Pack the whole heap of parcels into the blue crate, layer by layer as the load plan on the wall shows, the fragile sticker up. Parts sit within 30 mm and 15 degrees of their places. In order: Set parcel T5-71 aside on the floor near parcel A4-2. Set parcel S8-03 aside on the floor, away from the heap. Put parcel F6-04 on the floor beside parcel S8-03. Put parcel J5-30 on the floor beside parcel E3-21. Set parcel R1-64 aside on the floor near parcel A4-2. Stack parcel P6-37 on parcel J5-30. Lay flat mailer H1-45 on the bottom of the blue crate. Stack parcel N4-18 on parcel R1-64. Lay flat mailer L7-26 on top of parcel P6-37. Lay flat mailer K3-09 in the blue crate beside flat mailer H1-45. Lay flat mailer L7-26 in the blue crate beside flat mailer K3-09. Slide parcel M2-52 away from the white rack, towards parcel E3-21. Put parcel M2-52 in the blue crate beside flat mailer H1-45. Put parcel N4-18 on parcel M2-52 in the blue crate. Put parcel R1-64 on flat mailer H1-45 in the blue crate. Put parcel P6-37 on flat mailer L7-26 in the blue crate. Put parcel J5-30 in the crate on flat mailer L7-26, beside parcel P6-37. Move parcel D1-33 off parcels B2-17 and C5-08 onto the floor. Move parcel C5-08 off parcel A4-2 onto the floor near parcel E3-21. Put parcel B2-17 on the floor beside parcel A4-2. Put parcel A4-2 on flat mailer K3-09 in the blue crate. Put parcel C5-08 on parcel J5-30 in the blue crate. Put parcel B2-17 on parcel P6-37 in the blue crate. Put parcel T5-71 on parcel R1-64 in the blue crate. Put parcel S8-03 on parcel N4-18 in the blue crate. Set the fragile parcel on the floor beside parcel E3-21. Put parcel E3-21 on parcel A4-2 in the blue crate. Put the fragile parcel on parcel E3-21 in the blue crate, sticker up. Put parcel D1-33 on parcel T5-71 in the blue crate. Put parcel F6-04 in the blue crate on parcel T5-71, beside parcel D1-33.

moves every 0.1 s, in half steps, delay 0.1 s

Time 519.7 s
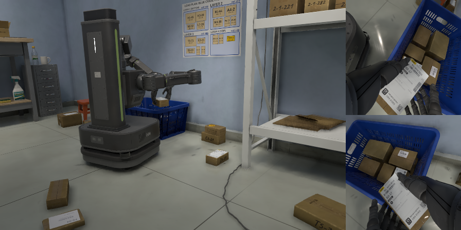C513 R473575761416554489540573555021t558574572i526603595m504610601r483604597l462589583e535533685 L471576760562554557568427494021t558426573i526396595m505389601r483397597l462411583e406499762

R443500561501554502500i501500500m501497501 L450500570501554497500i500501501m500503501e375516555
R443500563501554502500 L448502570501554497500i500501501r500503502e370522548
R443500563501554502500i501500499m501498501 L448502572501552497500m500502502
R444500565501554502500i500500499 L448502572501552497500
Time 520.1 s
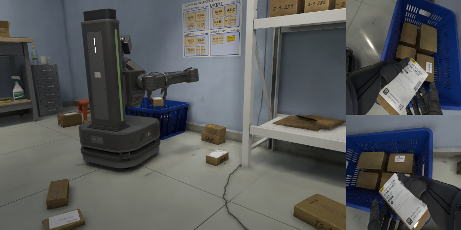C513 R465576771417554513554573542022t558574572i526604595m504611600r483605596l462589582e531530693 L464576770576554537564427475022t558426573i526395595m505389600r483396596l462411583e387500770

R442500566501554502500l500500501 L451502573499554498500m500503502r500503501
R442500566501554502500r502496503 L451500573499554498500
R442500566503554501500i500501500m501499501l500499501 L451500573501554497500e379548511
R443500568503554503500r502495503 L451500573501554497500i499503501e387558509
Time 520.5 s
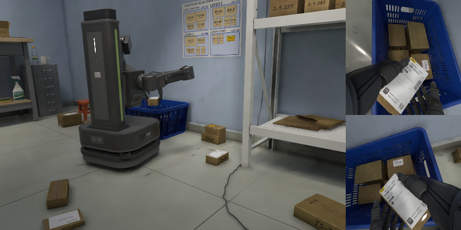C513 R458576782424554535563573525022t558574572i526604594m505611600r482606595l462591582e524527703 L456577781583554514555427459023t558426573i527394595m505388600r483395596l462411583e368503774

R441500570503552503500l501497502 L450502576501554497500r500503502e394570506
R442500572503552503500r502494503 L451502575499554498500m499504502e410564501
R442502572503552501500 L451502575499552498500i499504502r500503502
R443504570503552501500l501496502 L455504574499552498500r500503502
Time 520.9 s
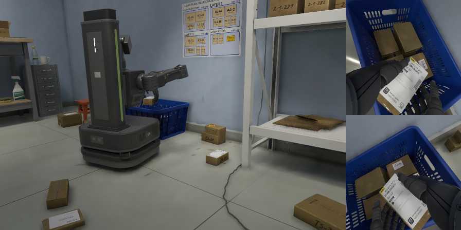C513 R450577793436554554568573507022t558574572i527605594m505612600r483606595l462591582e513525714 L449577792584554491541427445023t558426573i527393593m505387599r483395596l462411583e352512775

R446510567503550501500 L458512569499548496500i499505503m499505503
R457532555503542501500m500499501l501496502 L468534555499540496500
R468558542505532503500r503494503l501496502 L475560540499530496500i499506504m499506503r499503502
R479588526 L488590521
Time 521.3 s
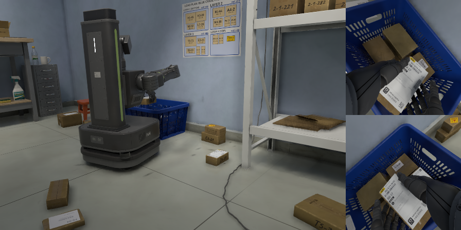C513 R443579803452555569568573489022t558574572i527605594m505612600r483606595l462590582e498526724 L442579802579554470526427437024t558426573i527393593m505386599r483394595l462411583e345520774

R489610516l501496503 L494612508499510498500m498506504e518550515
R494624508l501495503e479582511 L499626498i499507504e527550516
R495626504e484604503 L502628493m498506504r499504502e532552514
R497614503503500501500e489610497 L502616493m499507504e530550515
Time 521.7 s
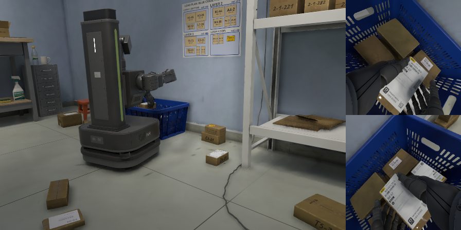C513 R441594807458554573566573484023t558574572i527605594m505612600r483606595l462590582e493535727 L440594806576554464521427435024t558426573i527394593m505387599r483394595l462411583e346527776

R496598501r502494504l502495503e487606494 L503600491i498507504
R497578503e488592489 L504582492i498507505
R497564503e489580487 L504566492i498507505
R497552503e488566489 L504552492m498507504
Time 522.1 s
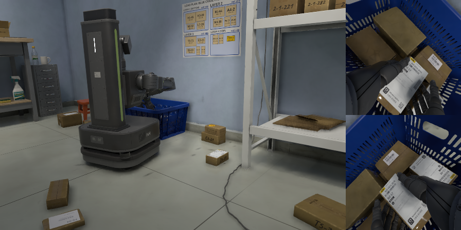C513 R441610807458555572566573484023t558574572i527605594m505612600r483606595l462590582e491550726 L439610806576554464520427434023t558426573i526394594m505387600r483395596l462411583e350534778

R497542503e490552489 L504542492i499508504
R497526503e491536492 L503528491r500503502
Rl502495504
hold
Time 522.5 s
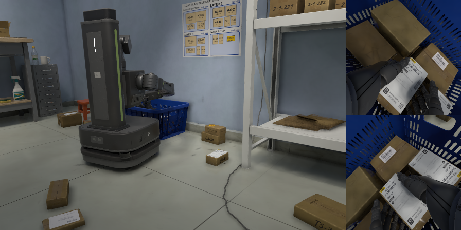C513 R441618806458555572566573484023t558574572i527605594m505612600r483606595l462590582e490559725 L439618806576554464520427434022t558426573i526395595m504388600r483395596l462411583e352537779

R497500503m500498500l503494504 Li498507504
Lm499506503
Rr503494504
Ri500503498m500503498r502498502l502498501 Li499503502m499502501r499499499l500497498
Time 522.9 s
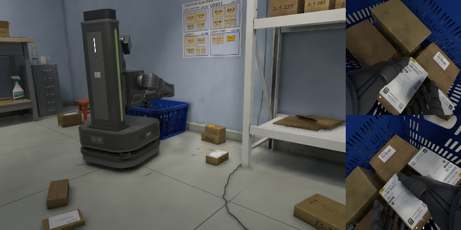C513 R441619806458555572566573484022t558574572i527605594m505611600r483605596l462589583e490560724 L439619806576554464521427434022t558426573i526395595m505388600r483395596l462411583e353538779

R499496504m500504498r502499501 Lm499501501r499498498
R501496502i500503498m500505498r502500500l501499500 L504500494i499502501m499500500r499497498
R502496499i501504497m500505497r501502498l500501499 L503498495i499499500m499497499r499494496l499497497
R503496497i500502499m500502498 L501498497i499500500m499498499r499496498l499499498
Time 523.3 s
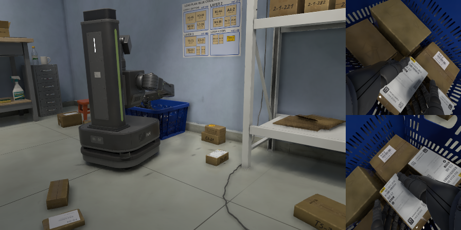C513 R441619806458554573566573484026t558574572i527608593m505615598r483607595l462590582e490560724 L440619805576554464520427435024t558426573i527393593m505386599r482393594l462408581e353538779

R505498496i501504497m500505496r500506495l500504497 L499498498i500497497m499494496r500495496l499497497
R507498496m500504497r499506496l499504497 L498498501i500496497m500495496l499497498
R507490496r498505496l499504497 L498490501i500495496m501496496
R503480497i500501499l499502498 L498478501i501497498
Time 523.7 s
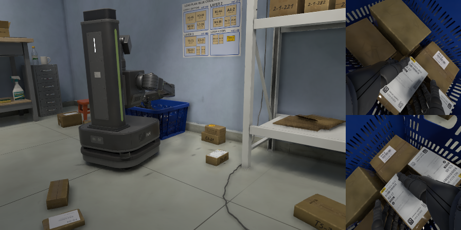C513 R442618806458553573566574485030t558574572i527612590m505621594r484613591l462594579e491560724 L440619805576553463520427435029t558426573i527390591m504380595r482387590l461405578e353538779

R501456497l499501499 L500456500
R499436498 L499436498
R500420500 L499420498
R500410500 L499410498
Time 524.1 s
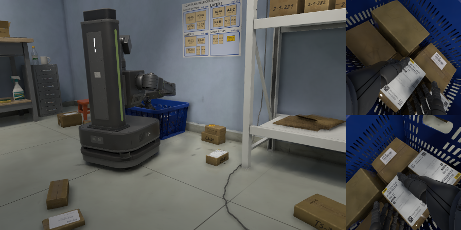C513 R442614806458553573566574485031t558574572i528613589m505621593r482614589l461596577e493557724 L439614805577553464520426435031t558426573i527387589m505379593r482386589l460404578e351536779

R500396500 L500396500
R501382497e515418508 L501382497
R506386485e520408504 L501386489500498500500
R515400470498498501500e534402493 L501402478499498503500
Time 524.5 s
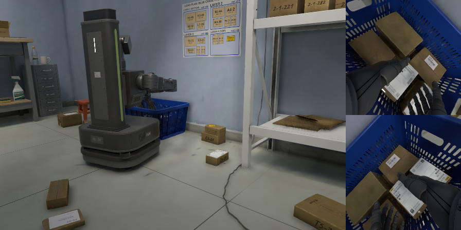C513 R442599806458553573566574485031t558574572i528613589m505622593r482614589l460596577e495549725 L439599805577553464520427435031t558426573i528387589m505379593r482386589l460404578e347530777

R530432437492494501500e555418475 L499430460498494507500e493468492
R543456409488490502500e575422458 L500456443497490509500e494460489
R555476387485488501500e592438440 L499474427496488514500
R561482374484486501500e594438428 L497480417496486514500
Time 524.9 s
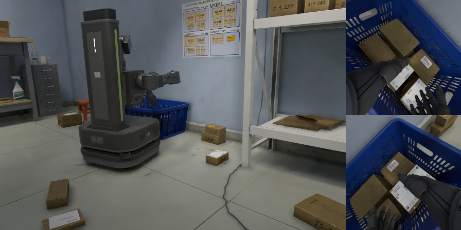C513 R445586799456555571566573484031t558574572i528613589m505622593r482614589l460596577e503535722 L439587801576555465524427436031t558426573i528387589m505379593r482386589l460404578e344523775

R565486368484486501500e591440419 L495484411497486516500e498480494
R567486366484484501500e588450411 L492486408494484515500e496486495
R569488365481484500500e586464406 L492486408494484515500e503488497
R569488367481484500500e582478399 L492486406494484515500
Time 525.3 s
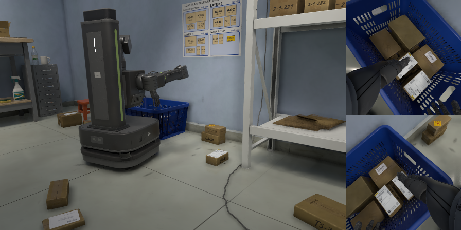C513 R455583779451560564567573484031t558574572i528613589m505622593r482614589l460596577e517526711 L438584788574560470535428440031t558426573i528387589m505379593r482386589l460404578e343518774

R568490370481484500500e576486394 L491486404495486516500
R569490371483484499500e570490388 L488486403495486516500
R566490377483484499500e562490384 L486488403494488515500
R564490383484484497500e548480387 L488488407494488515500
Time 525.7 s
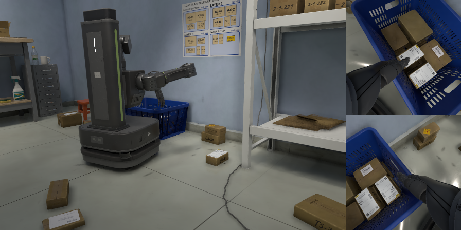C513 R465582759446565554568571482031t558574572i528613589m505622593r482614589l460596577e529522695 L437582774572565475545429446031t558426573i528387589m505379593r482386589l460404578e345515773

R551492407487488498500e537482403 L489492424493490511500
R538494430489490499500e524488427 L492492444494492508500
R522496459e513494456 L495496466
R511498477
